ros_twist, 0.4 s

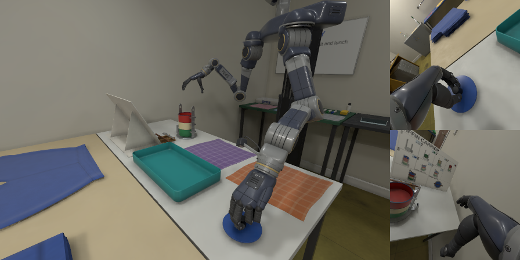R 453 -298 263, 17 0 -99, 99 0 17, 96, tips 15 -20 118, 21 113 119, 4 114 121, -13 115 117, -28 112 97. L 418 626 27, 0 0 -100, -84 -54 0, 14, tips 15 -32 124, 24 -61 126, 6 -61 126, -10 -40 61, -21 -40 55. Base. Camera 586 982 399, -11 -94 -32, -99 12 0

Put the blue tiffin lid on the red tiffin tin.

right_twist: {linear: {x: 0.000, y: 0.000, z: 0.000}, angular: {x: 0.00, y: 0.00, z: 0.00}}
right_gripper: {position: 0.096}
right_thumb: {thumb_x: 0.000, thumb_y: 0.000, thumb_z: 0.000}
right_index: {index_x: 0.000, index_y: 0.000, index_z: 0.000}
right_middle: {middle_x: 0.000, middle_y: 0.000, middle_z: 0.000}
right_ring: {ring_x: 0.000, ring_y: 0.000, ring_z: 0.000}
right_little: {little_x: 0.000, little_y: 0.000, little_z: 0.000}
left_twist: {linear: {x: 0.003, y: -0.014, z: 0.048}, angular: {x: 0.00, y: 0.00, z: 0.00}}
left_gripper: {position: 0.000}
left_thumb: {thumb_x: 0.000, thumb_y: -0.004, thumb_z: -0.002}
left_index: {index_x: -0.002, index_y: 0.001, index_z: -0.002}
left_middle: {middle_x: 0.000, middle_y: 0.000, middle_z: 0.000}
left_ring: {ring_x: 0.000, ring_y: -0.002, ring_z: -0.007}
left_little: {little_x: -0.002, little_y: -0.002, little_z: -0.007}
cmd_vel: {linear: {x: 0.000, y: 0.000}, angular: {z: 0.000}}
